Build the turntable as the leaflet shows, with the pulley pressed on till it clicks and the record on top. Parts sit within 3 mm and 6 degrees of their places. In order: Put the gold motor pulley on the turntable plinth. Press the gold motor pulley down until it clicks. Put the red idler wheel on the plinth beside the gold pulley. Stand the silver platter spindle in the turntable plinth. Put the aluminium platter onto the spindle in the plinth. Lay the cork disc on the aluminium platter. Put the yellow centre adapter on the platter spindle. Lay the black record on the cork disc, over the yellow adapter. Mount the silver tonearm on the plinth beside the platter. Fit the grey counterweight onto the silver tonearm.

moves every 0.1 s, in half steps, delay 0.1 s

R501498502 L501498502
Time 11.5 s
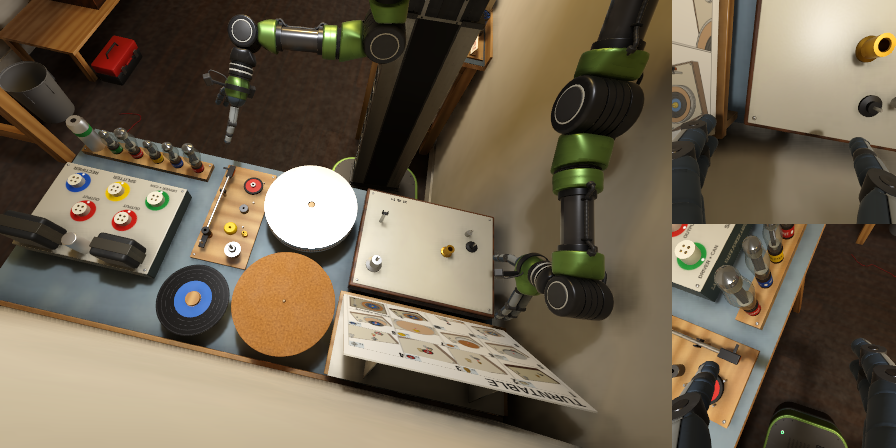C566 R432689413456589485475504597126t500425646i512574647m488574647e537629435 L617689295500600500510500599126t500575645i512426647m488426647e623602358

B500497499
B499489498
B497477496
B495466494
B494456492
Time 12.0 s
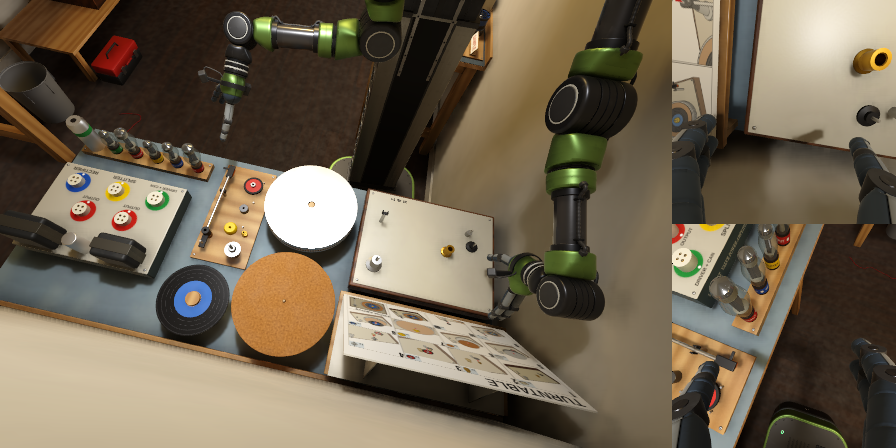C566 R425688416455588486476503597126t500425646i512574647m488574647e529629437 L608690296499600500511500599126t500575645i512426647m488426647e614602359

B493448490
B493442489
B492439488
B492438488
B492439488
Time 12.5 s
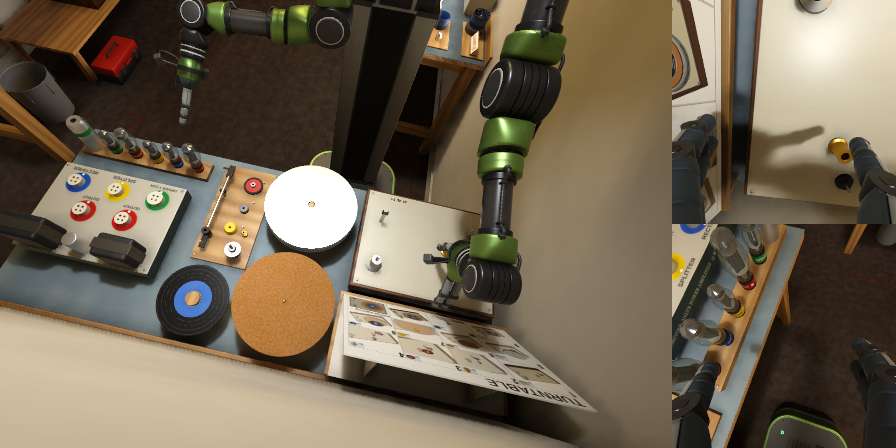C566 R392689431455589488480504598126t500425646i512574647m488574647e499629447 L571689303500600500516500599126t500575645i512426647m488426647e581602365

B493443489
B493448490
B494455492
B495463493
B497474495
